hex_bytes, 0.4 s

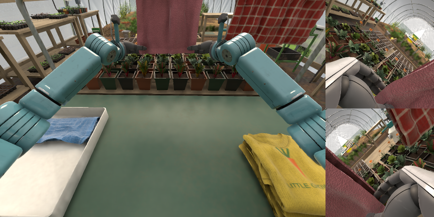R 128 181 606, -77 22 60, 64 26 72, 30, tips 15 24 124, 21 69 126, 4 70 125. L -96 186 619, 77 22 60, 64 -27 -72, 30, tips 15 -24 125, 21 -69 125, 4 -70 125. Base. Head 0 40. Camera 453, 0 64 77, 100 0 0

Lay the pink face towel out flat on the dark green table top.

8017F7810800800800B918018188008007CE8008007DB7FF7FF80B80F800800800BAF8017CE800800826800800825800800800800800800
